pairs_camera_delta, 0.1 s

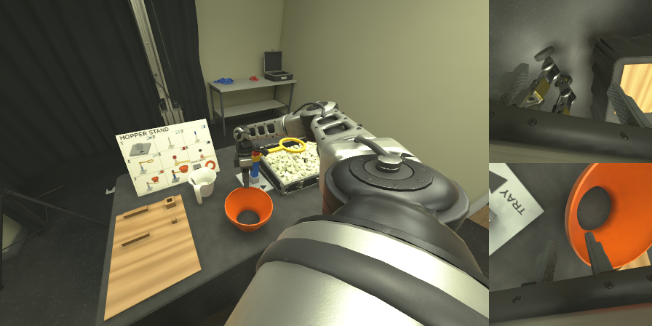R 5 83 693, 4 94 34, 11 33 -94, 40. L -375 335 75, 0 79 61, -20 -60 78, 110. Base. Camera 617, 0 -79 -61

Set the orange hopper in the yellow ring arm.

R: position x=+1 y=+26 z=+11 rotation rx=+0.1 ry=+0.0 rz=+0.1 | base forward=+0 left=+0 turn_left=+0.0
